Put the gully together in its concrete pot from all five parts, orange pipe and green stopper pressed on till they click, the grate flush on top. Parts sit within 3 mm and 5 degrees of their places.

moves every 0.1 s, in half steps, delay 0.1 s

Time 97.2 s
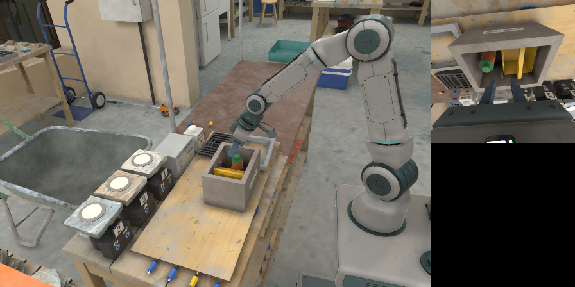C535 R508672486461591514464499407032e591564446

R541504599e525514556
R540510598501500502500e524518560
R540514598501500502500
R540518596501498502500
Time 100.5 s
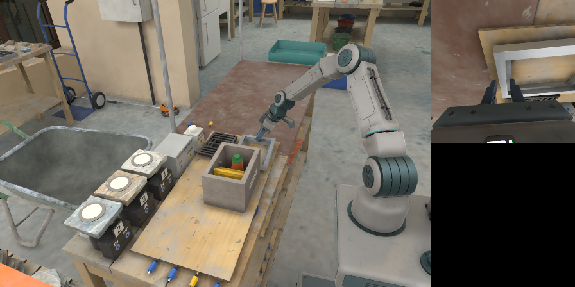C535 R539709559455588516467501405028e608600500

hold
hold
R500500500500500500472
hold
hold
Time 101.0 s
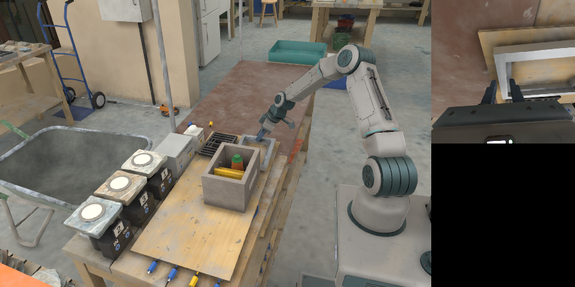C535 R539710559455588516467501405020e608600500

R500500500
R500490500
R500470500
R500438500
R499404498
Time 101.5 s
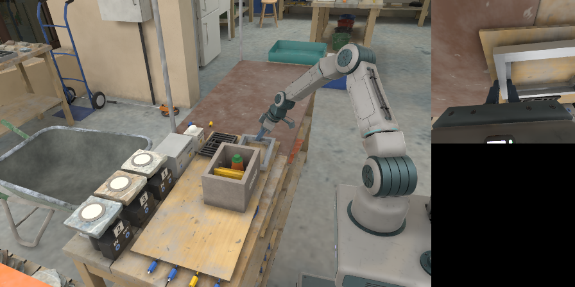C535 R539708560456588517468502405016e608599499

R501384496
R502378499
R499382496
R495386488
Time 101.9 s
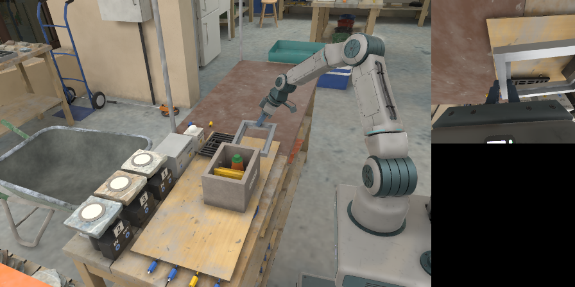C535 R540687559456588517468502405016e609588490

R483400467
R472420439
R461448414495502503500
R459470401
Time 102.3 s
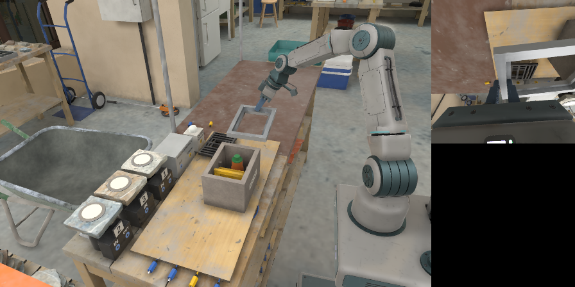C535 R536667553456588518467503406016e609577478

R457486399496502501500
R456496396
R456502396
R458508397493500502500
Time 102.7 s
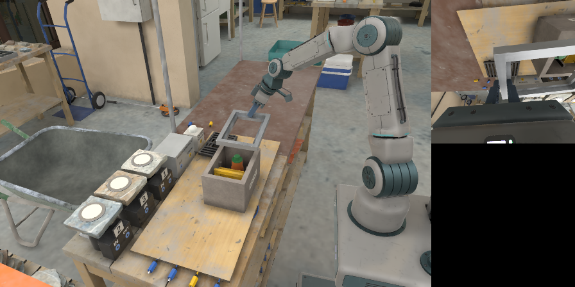C535 R527664532456588520465503406016e604569464

R459512401
R461516408494500500500
R469514424494500500500
R478508447
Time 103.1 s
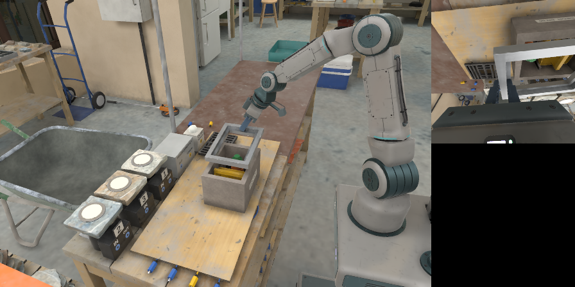C535 R517667512456588519464503407016e599566455

R488502472
R495498488
hold
R500496498493500502500
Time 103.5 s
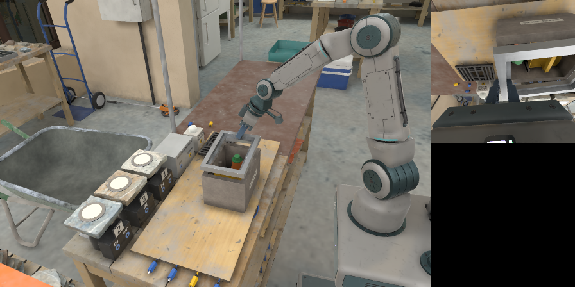C535 R514669505456588519464502407016e597565452

hold
R500496500493500504500
hold
hold
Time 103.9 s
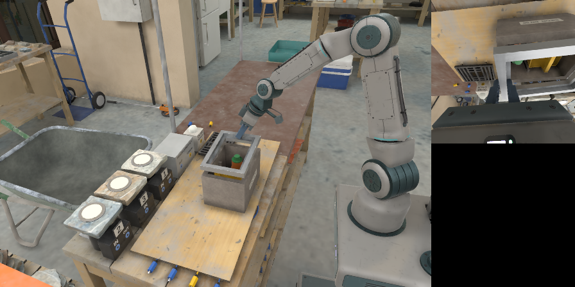C535 R514669505456588518465501406016e598565453

hold
hold
hold
R501500494497500505500
R504502493500500510500
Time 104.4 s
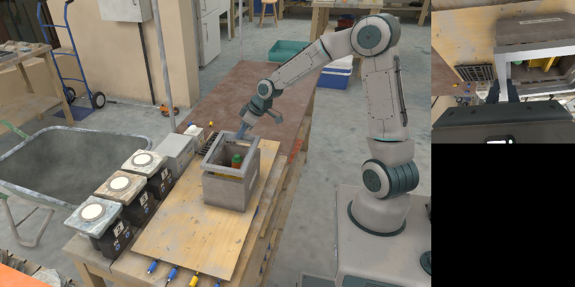C535 R514669505456588517465501406016e598565453

R503506495501500511500
R503510497500500508500
R499514496499500506500
R499512498
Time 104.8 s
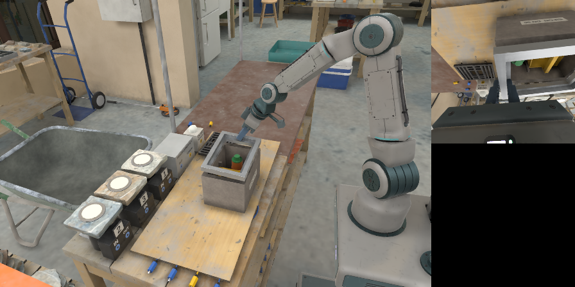C535 R515671504451585521464502407016e599565454

R501508494493500502500
R502504492491500502500
R501510496488500499500
R498518500484500496500
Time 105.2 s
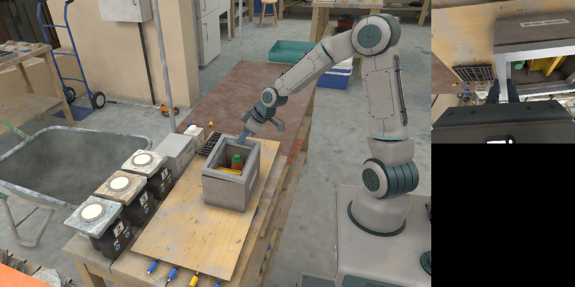C535 R515673504451585520464501407016e599566455

R498520500484500496500
R500512500488500497500
R500502500
R500500500
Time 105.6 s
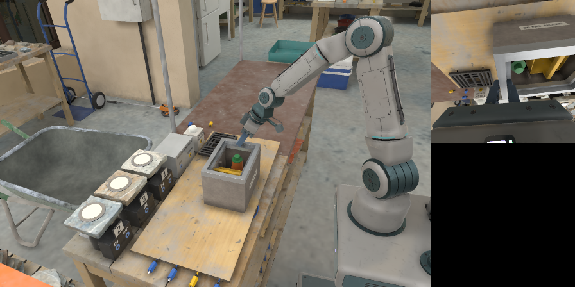C535 R515677504454588514464496407016e597568459

hold
hold
R498504500500500500514
hold
hold
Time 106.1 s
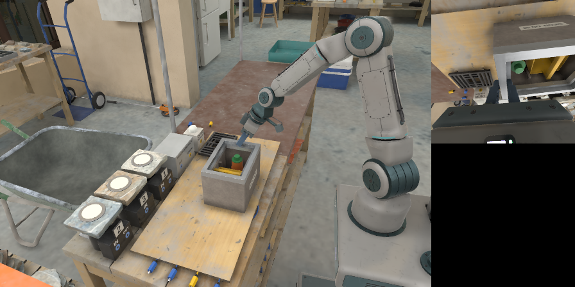C535 R515677504454587515464497407027e596568459

hold
R500492500498500500500
R500474500
R491466518
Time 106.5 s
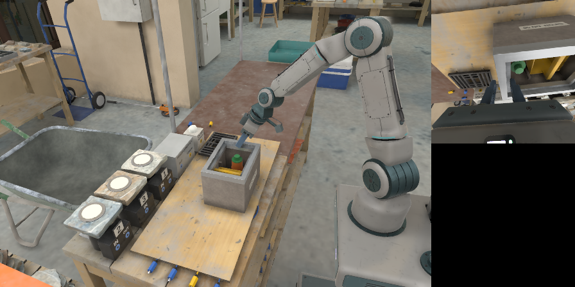C535 R514677504454588514464496407030e597568460

R475472550
R462492579502502500500
R457510590e472540563
R457522590502502500500
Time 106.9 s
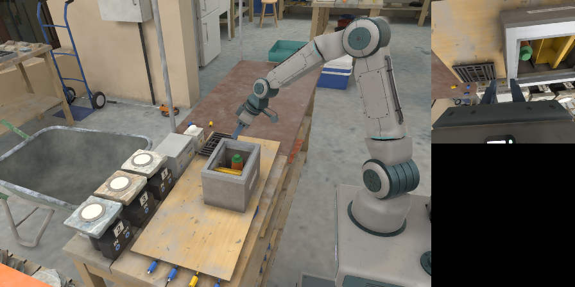C535 R510672514454588515464496407030e595570462

R459530591502502500500
R458538588504502501496
R460546585
R462552579503502503500
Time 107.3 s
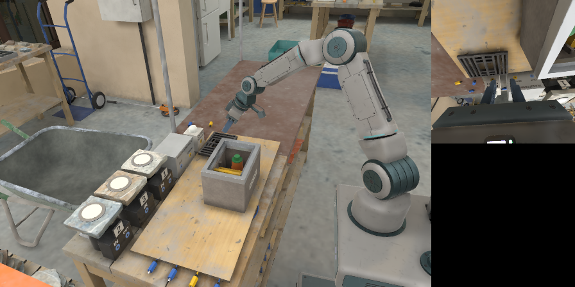C535 R501678533454587516463498407026e587581477

R465562576
R470568563504502501500
R478572548504502501500
R486562530
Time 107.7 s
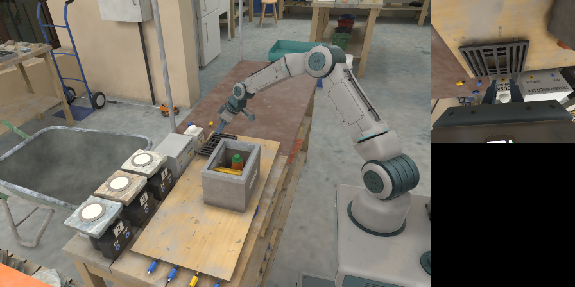C535 R494691549454587518462499408026e579596488

R493546513
R497526503
R500510500502500500500
hold
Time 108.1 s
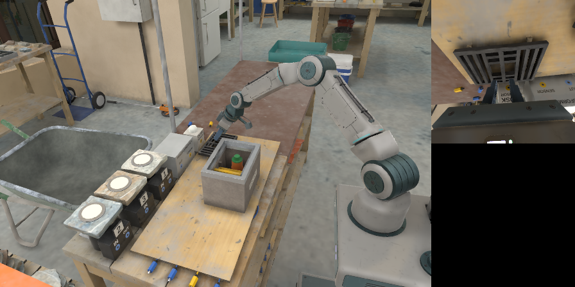C535 R492701553454586519461499408026e576604493

R500498500
hold
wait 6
R500514498
R501528496
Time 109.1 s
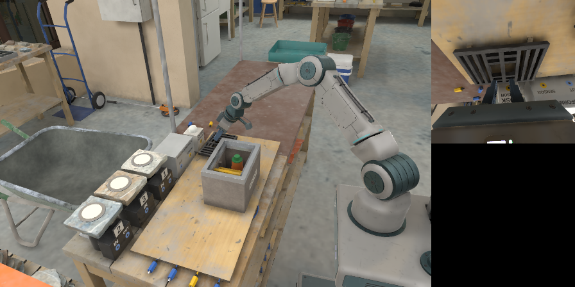C535 R492701553453586520461500408026e576604493

R503540497
R502538499
R500532500
R500524500
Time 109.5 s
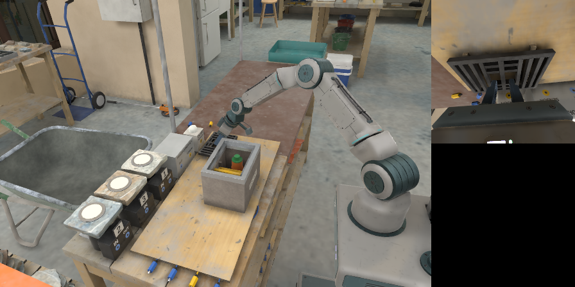C535 R493708552453586520461500408026e575607494

hold
hold
R500500500
hold
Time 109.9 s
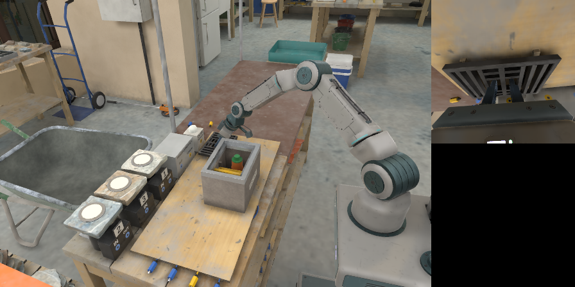C535 R493711552453586520461500408026e575609495

R500500500502500500474
hold
hold
hold
R500496500
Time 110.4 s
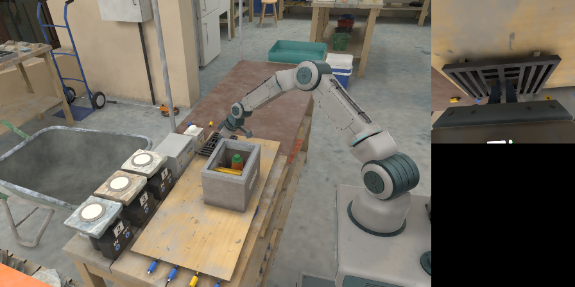C535 R493711552453586520461501408010e574609495

R500480500
R500458500
R498418501
R498390501
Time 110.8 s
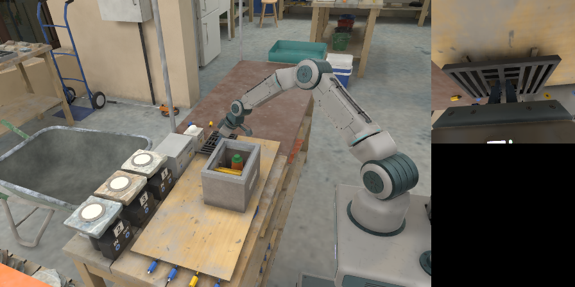C535 R493707552454587520461500408010e575607494

R502372500
R504374499
R505380489
R504394474
